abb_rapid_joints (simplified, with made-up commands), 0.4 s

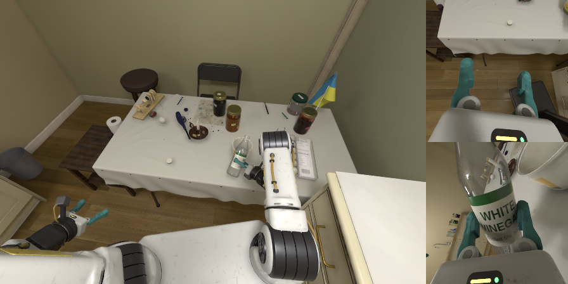R joints 12 78 -14 103 -49 -92 -125, 495 -212 869, 82 55 -15, 29 -64 -72, 60. L joints 105 17 32 146 69 47 13, 274 362 1031, 75 -23 -62, -42 -89 -19, 72. Torso joints 731. Camera 18 -10 1629, 63 -8 -77, -13 -99 0
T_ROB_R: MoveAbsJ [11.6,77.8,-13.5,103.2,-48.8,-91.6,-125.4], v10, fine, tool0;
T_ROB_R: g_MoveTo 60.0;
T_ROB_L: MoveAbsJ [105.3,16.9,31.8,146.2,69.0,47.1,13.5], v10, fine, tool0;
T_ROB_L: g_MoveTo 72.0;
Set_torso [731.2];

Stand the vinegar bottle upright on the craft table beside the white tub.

T_ROB_R: MoveAbsJ [9.7,74.7,-15.0,109.3,-39.6,-88.9,-137.3], v80, fine, tool0;
T_ROB_R: g_MoveTo 58.0;
